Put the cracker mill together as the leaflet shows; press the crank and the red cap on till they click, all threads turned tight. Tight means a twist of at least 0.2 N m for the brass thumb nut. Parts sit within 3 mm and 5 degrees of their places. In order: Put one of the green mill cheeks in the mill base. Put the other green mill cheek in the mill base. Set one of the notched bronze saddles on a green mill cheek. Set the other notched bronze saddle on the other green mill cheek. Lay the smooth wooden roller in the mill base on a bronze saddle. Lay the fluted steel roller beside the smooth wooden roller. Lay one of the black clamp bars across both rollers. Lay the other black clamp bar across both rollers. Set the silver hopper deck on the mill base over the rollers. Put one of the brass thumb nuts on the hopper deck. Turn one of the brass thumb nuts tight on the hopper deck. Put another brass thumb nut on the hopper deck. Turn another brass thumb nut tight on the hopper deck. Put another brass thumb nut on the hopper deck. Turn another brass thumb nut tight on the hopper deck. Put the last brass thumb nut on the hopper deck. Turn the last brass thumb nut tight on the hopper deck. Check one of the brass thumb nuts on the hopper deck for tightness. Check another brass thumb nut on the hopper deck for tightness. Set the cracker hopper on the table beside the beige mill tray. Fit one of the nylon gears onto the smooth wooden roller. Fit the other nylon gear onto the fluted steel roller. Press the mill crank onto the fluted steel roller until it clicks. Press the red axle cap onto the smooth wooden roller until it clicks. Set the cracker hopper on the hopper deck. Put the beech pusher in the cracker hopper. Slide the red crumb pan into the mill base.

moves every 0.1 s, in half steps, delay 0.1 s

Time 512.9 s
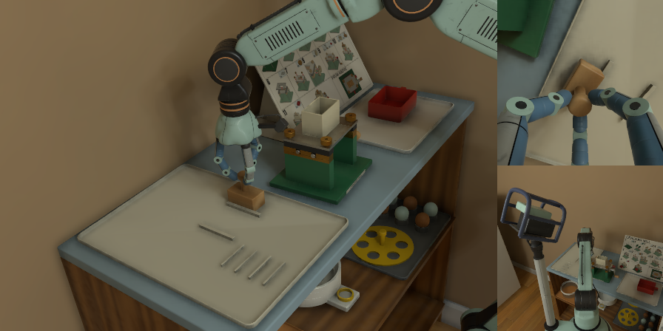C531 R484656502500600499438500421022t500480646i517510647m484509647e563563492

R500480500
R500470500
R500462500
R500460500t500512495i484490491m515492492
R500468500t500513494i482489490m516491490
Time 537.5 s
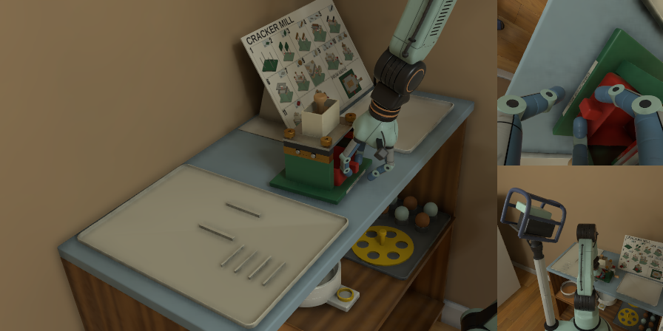C531 R547664513473595517421469553040t500472647i525514647m476514647e600528492

R491500507
R491500505
R491500505
R500500500
Rm500502500
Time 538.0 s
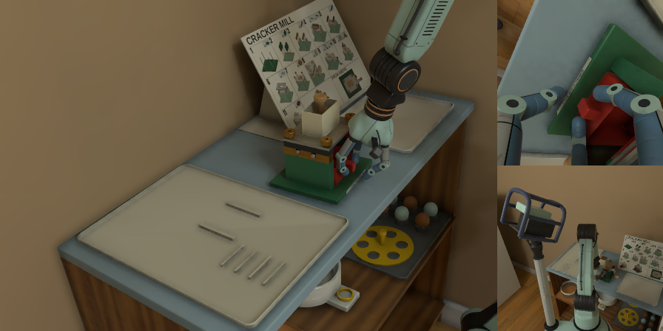C531 R545664514473595517421468553039t500472647i524512646m476513647e600528492

Ri500503501
Ri500502500
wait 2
R507490495i501502500
R516476489
R527462482i501500500
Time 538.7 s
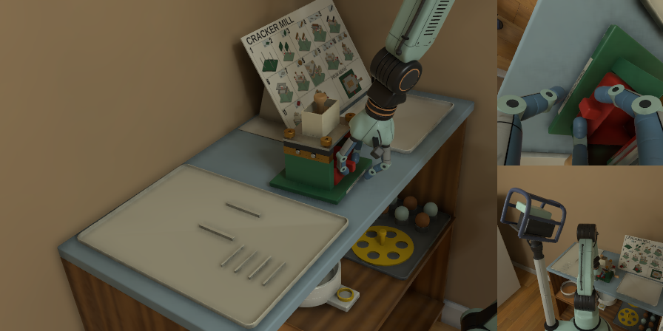C531 R546663514473595517421469553041t500472647i524514646m475514647e601527492

R534452479i500499500
R536446478
R536448478
R537446476
R534448477
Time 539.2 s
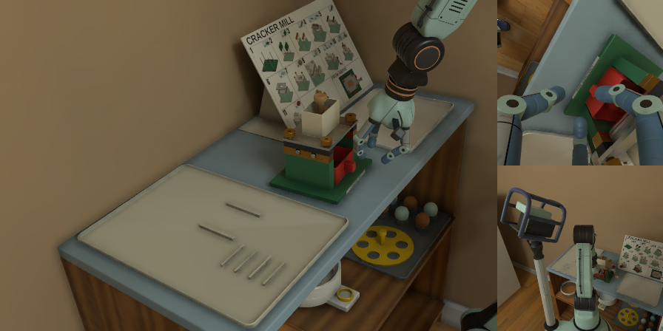C531 R555650508473595517421468553041t500472647i525514646m475514647e619520486

R527458482
R518472487
R509486493
hold
hold
